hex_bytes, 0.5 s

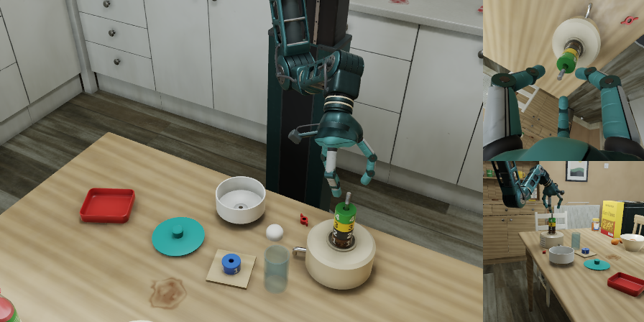R 212 752 860, 16 95 -28, 51 16 85, 61, tips 0 -43 153, 27 16 155, -37 22 152. Camera 1009, -1 63 78, 100 1 0

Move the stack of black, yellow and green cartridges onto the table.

9568CCC81800800800A088008008007AF7D17E9800800800
